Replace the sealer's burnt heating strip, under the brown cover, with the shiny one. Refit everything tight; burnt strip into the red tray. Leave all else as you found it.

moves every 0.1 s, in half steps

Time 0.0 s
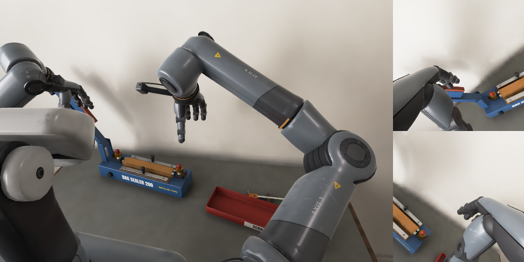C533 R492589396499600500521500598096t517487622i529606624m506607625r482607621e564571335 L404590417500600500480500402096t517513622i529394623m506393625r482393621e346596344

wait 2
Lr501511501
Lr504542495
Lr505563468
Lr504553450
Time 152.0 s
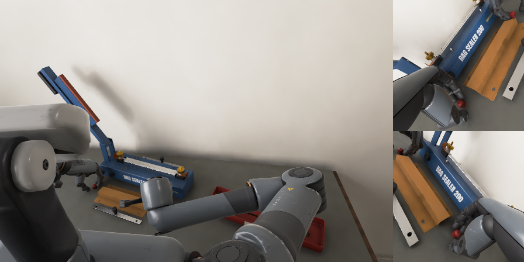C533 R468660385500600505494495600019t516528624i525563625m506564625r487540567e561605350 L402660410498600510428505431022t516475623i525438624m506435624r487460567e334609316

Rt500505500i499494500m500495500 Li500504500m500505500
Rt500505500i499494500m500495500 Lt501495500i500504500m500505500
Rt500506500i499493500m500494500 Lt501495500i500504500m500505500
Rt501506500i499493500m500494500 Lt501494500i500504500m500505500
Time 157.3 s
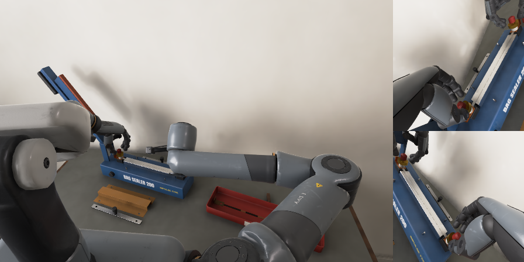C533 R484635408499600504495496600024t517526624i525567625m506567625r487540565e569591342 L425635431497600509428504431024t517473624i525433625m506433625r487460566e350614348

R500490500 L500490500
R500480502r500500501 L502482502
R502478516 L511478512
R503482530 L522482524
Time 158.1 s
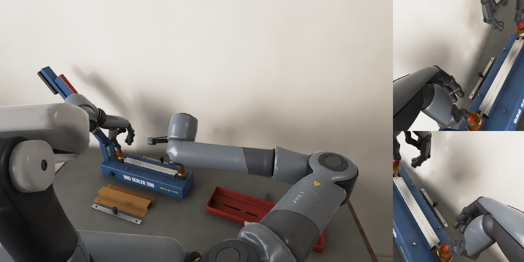C533 R484632413498600505494495600023t517527624i525566625m506566625r487541566e568590344 L429632435497599510428505431023t517473624i525434625m506434625r487460566e354614353

R503546505t500501500e503510497 L499544506498500500500
R504550507 L500548510t500499500e499516494
R504550509
R505550513i500500499 L499548515t502501500
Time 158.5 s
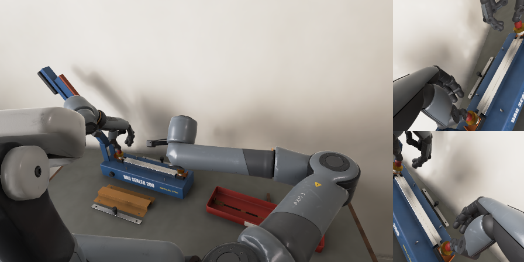C533 R483632412498600505494494600020t516530622i525566625m506566625r487541566e567589344 L429632434496599511428505431022t515472623i525434625m506434625r487460566e354614353

Rt501497502
Rt501496502
R505548513t501495502 Lt503501501
R507542513t502494502 L499538513t503501502
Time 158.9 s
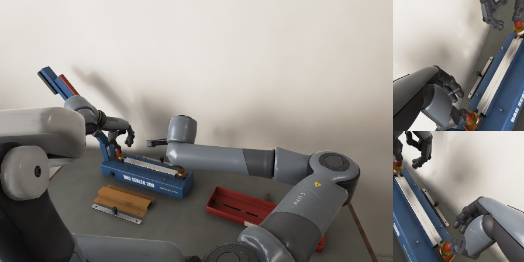C533 R483632412498600505494495600019t516530623i525566624m506566625r487541566e567589344 L429633434496599510428504431022t515472622i525434625m506434625r487460566e354614353

R507530513 L499528513
R505512511t502494502 L501508512t503501502
R504494509t501494502 L500490510
R501484506 L499482506t502500501
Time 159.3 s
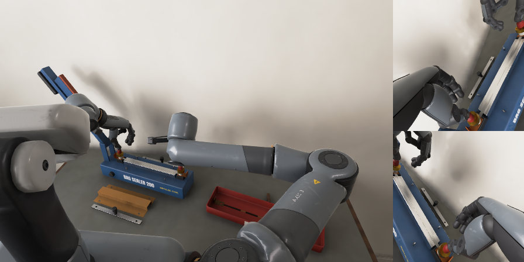C533 R484632413499600503495497600024t518525624i525566624m506566625r487541566e568588344 L429632436496600508428503431023t518474624i525434625m506434625r487460566e355613354

R500478500t499499500 L498476500t500499500
R499482494t499503499 L499484496t499499499
Rt499504499 Lt498499499
R500502502t499503499
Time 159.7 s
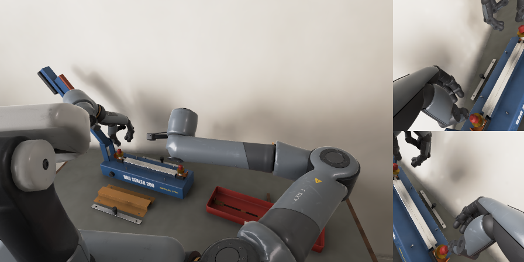C533 R484628413498600504495496600024t517526624i525566624m506566625r487541566e568587344 L429628435497600509428504431022t518472624i525434625m506434625r487460566e355612354

hold
hold
hold
R488504494500504500500t500494500i501506501m500506500 L494500491500508500500t500502500i500498500m500498500
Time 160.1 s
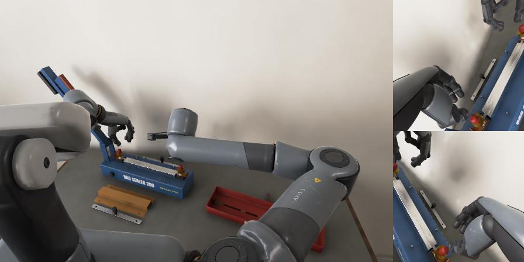C533 R484628413499600504495496600022t517527624i525566624m506566625r487541566e568587344 L429629436497600509428504431022t517472624i525434625m506434625r487460566e354612354

R474510492500506500500t500490500i501510501m500510500 L486504483498520500500
R449518483500512500500i501509500 L476506475498528498500m500499500
R427526475500518500500 L473506469498534498500
R409532471502522500500 L472506467496536499500
